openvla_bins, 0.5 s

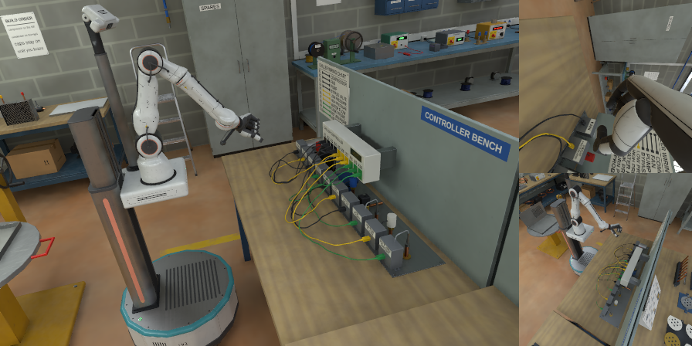R 9 -188 1893, 82 41 41, -22 -44 87, 30, tips 23 31 157, 23 102 158, 9 61 105, -14 57 94, -30 55 84. Base. Camera 912, -11 -88 -47

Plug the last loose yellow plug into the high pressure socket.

111 118 123 128 128 126 55 128 128 128 128 128 128 128 128 128 128 128 128 128 128 128 128 128 128
